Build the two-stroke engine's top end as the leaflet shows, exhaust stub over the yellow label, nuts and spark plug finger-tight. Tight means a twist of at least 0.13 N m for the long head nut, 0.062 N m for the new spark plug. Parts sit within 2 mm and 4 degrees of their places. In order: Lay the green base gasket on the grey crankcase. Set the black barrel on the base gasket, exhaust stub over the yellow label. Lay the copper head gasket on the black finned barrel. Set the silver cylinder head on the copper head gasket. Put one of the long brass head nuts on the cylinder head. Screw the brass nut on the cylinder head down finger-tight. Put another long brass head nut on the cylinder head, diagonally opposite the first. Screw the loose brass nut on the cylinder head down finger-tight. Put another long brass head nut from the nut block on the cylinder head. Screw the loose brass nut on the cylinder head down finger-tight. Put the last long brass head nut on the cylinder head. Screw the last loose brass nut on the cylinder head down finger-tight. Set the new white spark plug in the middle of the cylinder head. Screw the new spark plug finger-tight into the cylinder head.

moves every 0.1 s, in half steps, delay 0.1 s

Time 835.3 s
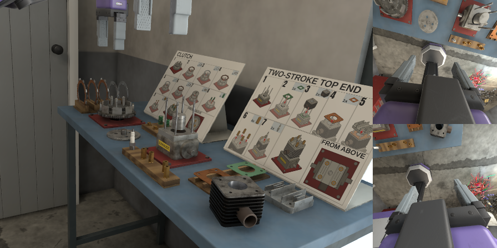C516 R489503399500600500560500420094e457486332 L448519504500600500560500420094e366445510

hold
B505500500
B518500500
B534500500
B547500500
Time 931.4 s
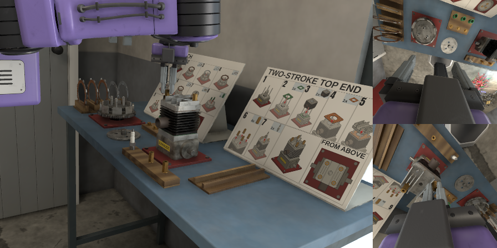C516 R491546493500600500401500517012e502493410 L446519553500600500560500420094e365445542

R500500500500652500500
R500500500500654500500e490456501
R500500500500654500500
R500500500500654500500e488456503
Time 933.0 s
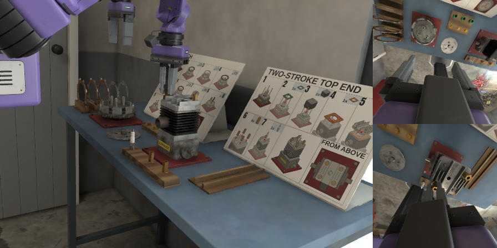C516 R491546493500600500588500452012e488460415 L446519553500600500560500420094e365445542

R500500500500652500500
R500500500500652500500
R500500500500652500500e440456534
R500500500500646500500
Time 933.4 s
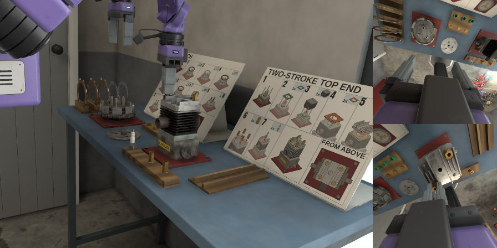C516 R491546493500600500520500402012e479452419 L446519553500600500560500420094e365445542

R500500500500604500500
R500500500500550500510
R500500500500472500500
R500500500500410500500e541524476
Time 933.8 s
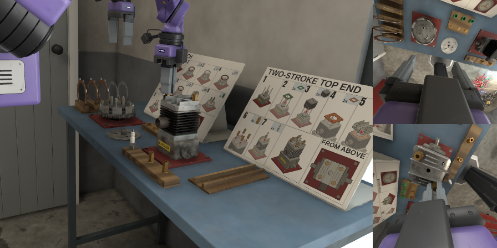C516 R491546493500600500456500410018e472447424 L446519553500600500560500420094e365445542

R500500498500368500500
R502500498500352498500e564544464
R502500498500348498500
R500500500500346498500e557552470
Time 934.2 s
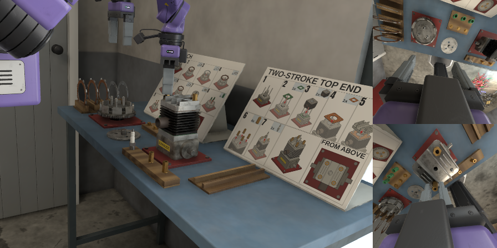C516 R491546493500600500514500401022e479452420 L446519553500600500560500420094e364445542

R500500500500346498500
R500500500500346500500e549556475
R500500500498348500500
R500500500498348500500e542558482
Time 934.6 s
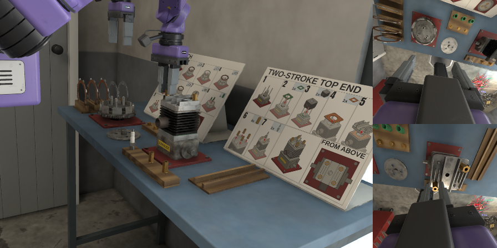C516 R491546493500600500585500448022e488460415 L446519553500600500560500420094e364445542

R500500500500348498500
R500500500500348500500
R500500500500348500500e529554487
R500500500500348500500
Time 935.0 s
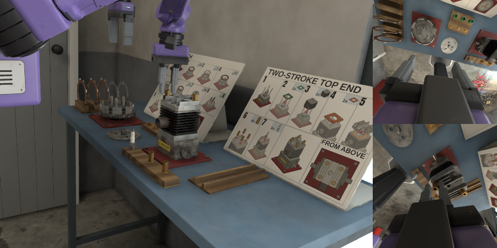C516 R491546493500600500595500532022e494469412 L446519553500600500560500420094e365445542

R500500500500348498500e525556491
R500500500500348498500
R500500500500346500500
R500500500500346500500e517550494
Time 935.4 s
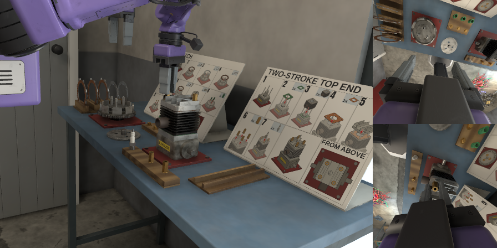C516 R491546493500600500537500593022e498478410 L446519553500600500560500420094e365445542

R500500500500346500500
R500500500500348500500e515552495
R500500498500348500500
R500500498500348500500e510550499
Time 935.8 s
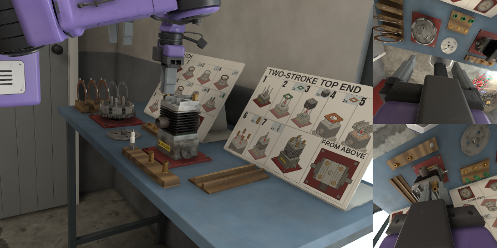C516 R491546493500600500452500588022e501485410 L446519553500600500560500420094e365445542

R500502500500348500500
R500502500500354500500
R500500500500396500500e504534500
R500500500500442500500
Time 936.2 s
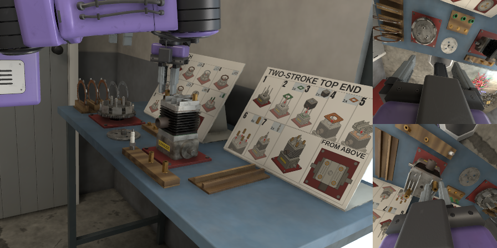C516 R491546493500600500402500521022e502493410 L446519553500600500560500420094e365445542

hold
hold
hold
hold
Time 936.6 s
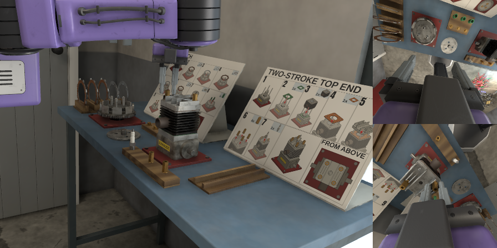C516 R491546493500600500400500496022e502496410 L446519553500600500560500420094e365445542

R498500500502548500478
R500500500502598500500
R500500500500636500500e494456497
R500500500500650500500
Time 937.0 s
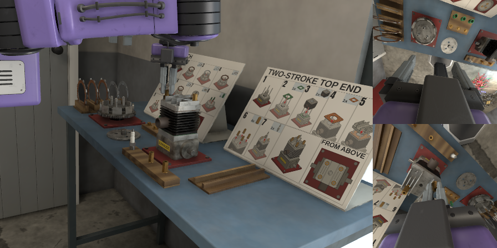C516 R491546493500600500403500526012e502494410 L446519553500600500560500420094e365445542

R500500500500652500500e492456501
R500500500500654500500
R500500500500654502500e488454503
R500500500500654502500
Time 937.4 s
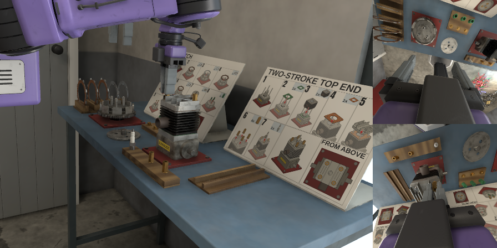C516 R491546493500600500457500590012e501486410 L446519553500600500560500420094e365445542

R500500500500652502500e485456505
R500498500500652500500
R500498500500652500500e481454506
R500500500500654500500
